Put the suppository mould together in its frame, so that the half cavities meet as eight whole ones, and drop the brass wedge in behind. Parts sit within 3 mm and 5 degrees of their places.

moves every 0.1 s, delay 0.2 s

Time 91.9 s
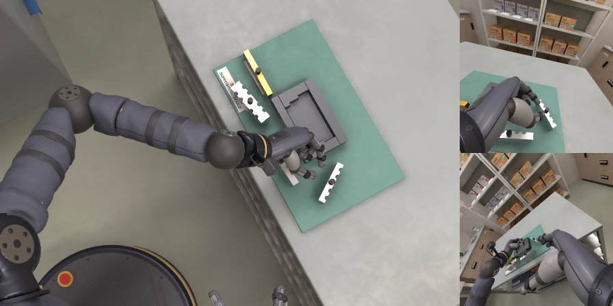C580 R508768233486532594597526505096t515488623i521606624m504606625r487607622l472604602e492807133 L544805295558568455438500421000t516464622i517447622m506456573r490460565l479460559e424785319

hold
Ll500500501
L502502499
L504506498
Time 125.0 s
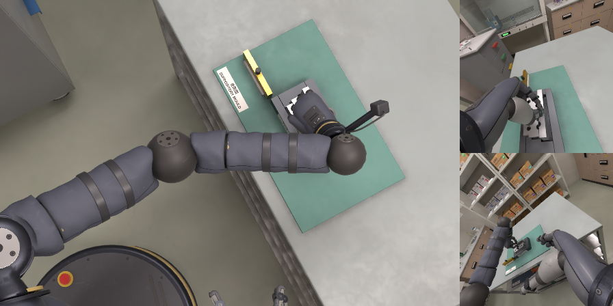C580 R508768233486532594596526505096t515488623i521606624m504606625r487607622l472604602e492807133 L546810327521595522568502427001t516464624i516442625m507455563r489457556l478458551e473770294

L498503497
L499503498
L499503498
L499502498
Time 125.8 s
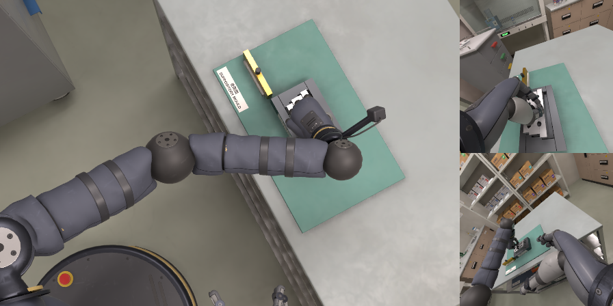C580 R508768233486532594597526505096t515488623i521606624m504606625r487607622l472604602e492807133 L545813325521595522568503426001t516464624i516442625m507455563r489457556l478458551e472772294

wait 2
Lt500493498i501507497
Lt500498499i500503499
L500499500t500501500i500499500
L500498500t500502500i500498500
L499496500t500503500i500497500
L498492501501501499500e496497507
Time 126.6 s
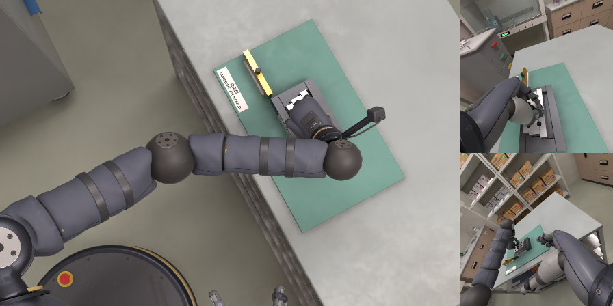C580 R508768233486532594597526505096t515488623i521606624m504606625r487607622l472604602e492807133 L545813325521595522567503426003t515466624i516441625m507455563r489457556l478458551e472772294

L491486504502503498500m500500502r500501501l500501501e488499518
L483481509503505497500i499499500m500499504r500502504l501502504
L471483516504508494500i499499500m500501507r500501503l501501503
L461486522505511492500m499501504r500501506l501502505
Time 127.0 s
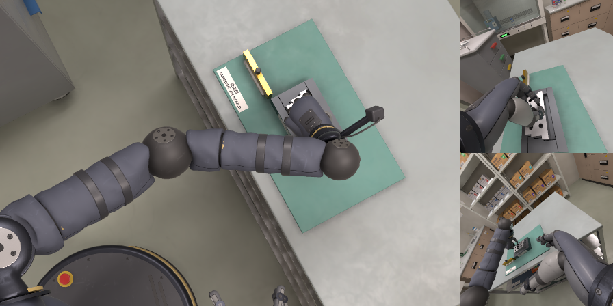C580 R508768233486532594596526506096t515488623i521606624m504606625r487607622l472604602e492807133 L543808326524594524565503424006t515468624i516439625m507455564r489458557l478458552e467772301

L454494526506513490500m499502505l500500503
L452501527506514489500m500501504r500501505l500500503
L452506526505514489500r500500502l501500502
L455507524504514489500m500500502r500500502e422484530
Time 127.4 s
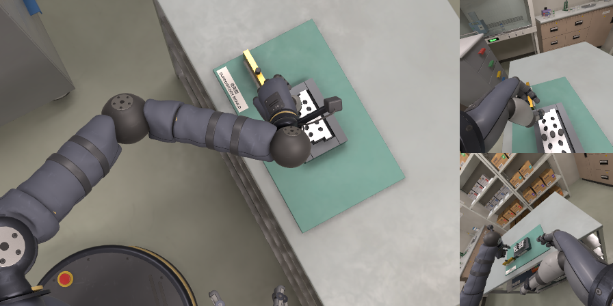C580 R508768233486532594596526506096t515488623i521606624m504606625r487607622l472604602e492807133 L526804336540588526552502415006t515468624i515438625m506457571r490459563l478460557e439777319

L464506520503512491500m500499502
L473504515502509493500l500500501
L484502508500505496500
L492501504500502498500
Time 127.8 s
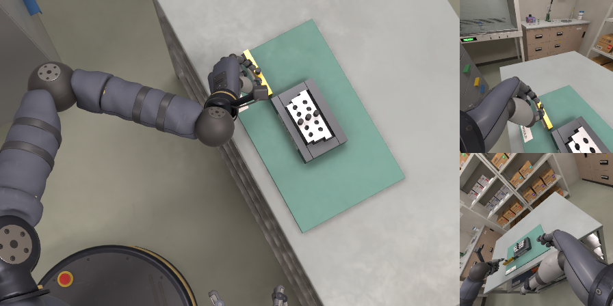C580 R508768233486532594597526506096t515488623i521606624m504606625r487607622l472604602e492807133 L510806345555580523536501407006t515468624i515438625m507457573r490460566l479460558e415772328

hold
hold
L500500500
hold
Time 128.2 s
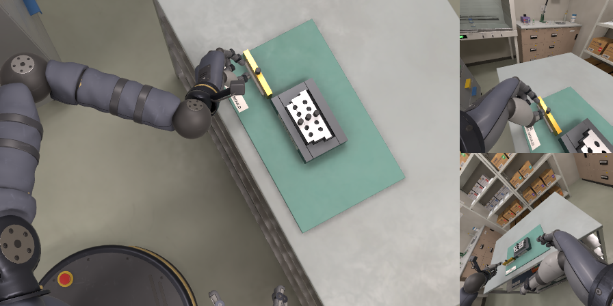C580 R508768233486532594597526505096t515488623i521606624m504606625r487607622l472604602e492807133 L506807347560578520532500405006t515468624i515438625m507456574r490460566l478460559e407767329

hold
L503503501
L506508502
L510514503
L514519504
L513518505
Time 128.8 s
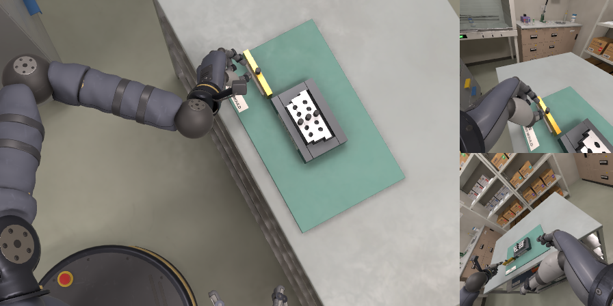C580 R508768233486532594597526505096t515488623i521606624m504606625r487607622l472604602e492807133 L507808348560578520532500405006t515468624i515438625m507456574r490460566l478460559e408769329

L511514503
L506508502
L503504501t500497500i501504500
L501502501t500496500i501505500
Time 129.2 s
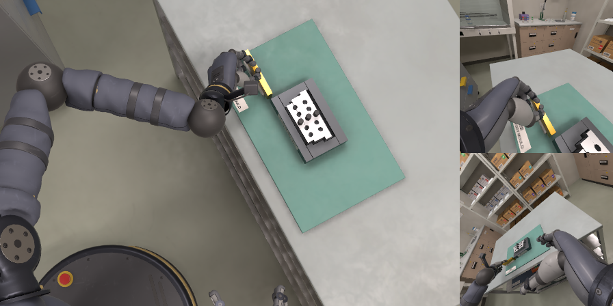C580 R508768233486532594597526505096t515488623i521606624m504606625r487607622l472604602e492807133 L513816350560578520532500405006t515468624i515438625m507456574r490460566l478460559e413775327

hold
Lt499501500i500505500
Lt500498499i500503499
Lt500491498i501509497m500500498r500500498l501500499
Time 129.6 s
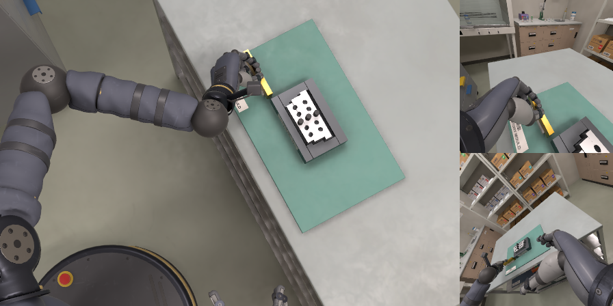C580 R508768233486532594597526505096t515488623i521606624m504606625r487607622l472604602e492807133 L514817350560578520532500405002t516466624i516441626m507456574r490460566l478460559e414775326

L500501499t501484495i502513494m500500497r500500497l501500497
Lt502483494i503515494m500500497
Lt502483494i503516494m500500497r500500497l501500498
L500498500m500500497r500500497l501500498
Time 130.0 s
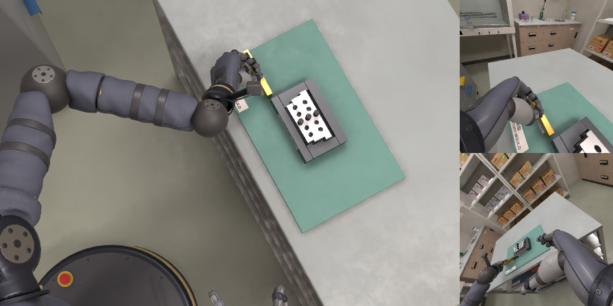C580 R508768233486532594597526505096t515488623i521606624m504606625r487607622l472604602e492807133 L513817350560578520532500405000t515465624i516443625m507456572r490460564l479460557e414775326

L500494500t501485495m500500497l500500498
L500484500m500500497r500500497l500500498
L500471500
L503461498i502515494m500500497r500499497l500499498e505487504
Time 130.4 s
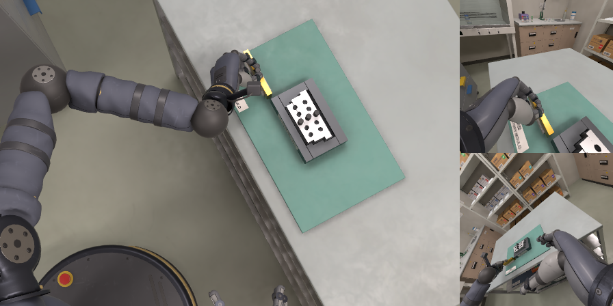C580 R508768233486532594597526505096t515488623i521606624m504606625r487607622l472604602e492807133 L513817350559578520532500405000t515464624i517443625m507456569r490460561l479460555e414775327

L509457493501500501500e513490502
L518459488502500501500t504484495m500500497r500499498l500499498e525498498
L528466482503500502500e537504493
L534474478505500503500e545506488
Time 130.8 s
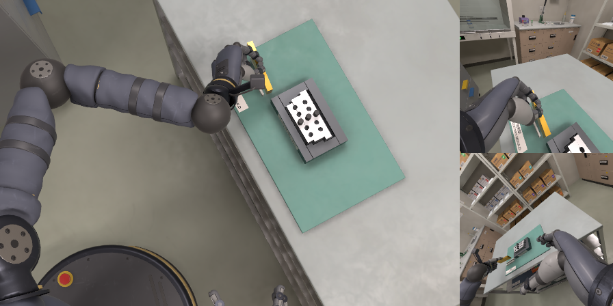C580 R508768233486532594597526505096t515488623i521606624m504606625r487607622l472604602e492807133 L516800348559578521532501405000t514464624i516443625m507456565r490459558l478459552e419771327

L538482475505500503500m500499499r500499499l500499499e549506483
L539492474505499503500e548505480
L539502475505499503500e545505477
L536509477504500502500e539506476
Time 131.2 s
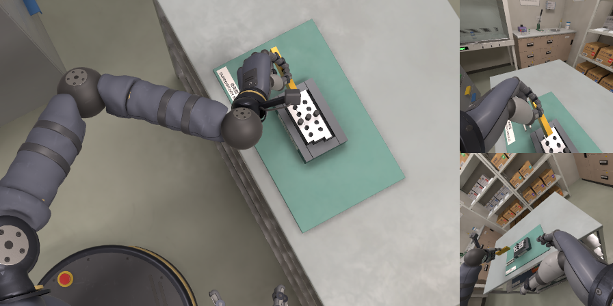C580 R508768233486532594597526505096t515488623i521606624m504606625r487607622l472604602e492807133 L531791339555579526532508406000t515465624i516443625m507455563r490458556l478458551e439773321

L532513479503500502500e533505477
L525513483503500502500e525503481
L516513489
L508511494501500500500
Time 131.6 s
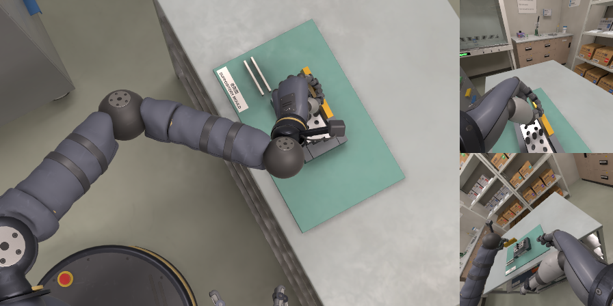C580 R508768233486532594596526505096t515488623i521606624m504606625r487607622l472604602e492807133 L545795331552580530532514406001t515465624i516443625m507455563r490458556l478458551e452775313

L503508497
L500504499
L499502499
hold
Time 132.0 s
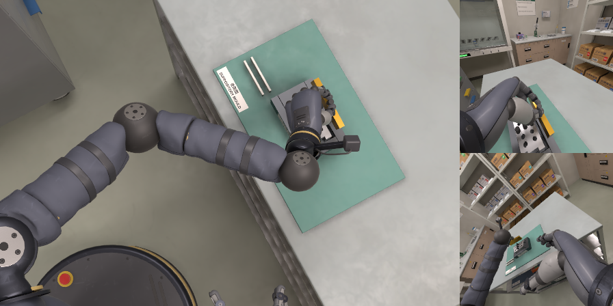C580 R508768233486532594596526505096t515488623i521606624m504606625r487607622l472604602e492807133 L550800328551580532532516407001t515465624i516443625m507455563r490458556l478458551e456777309

hold
hold
hold
hold
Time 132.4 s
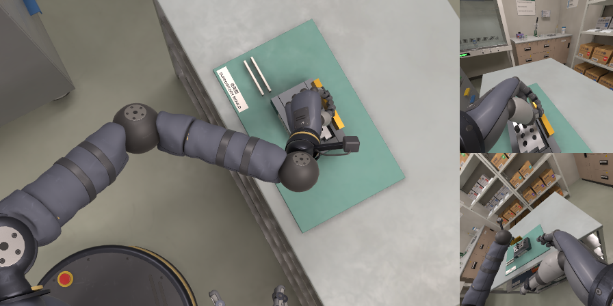C580 R508768233486532594596526505096t515488623i521606624m504606625r487607622l472604602e492807133 L550801328551580532532516407001t515465624i516443625m507455563r490458556l478458551e456777308

hold
hold
hold
L499497499
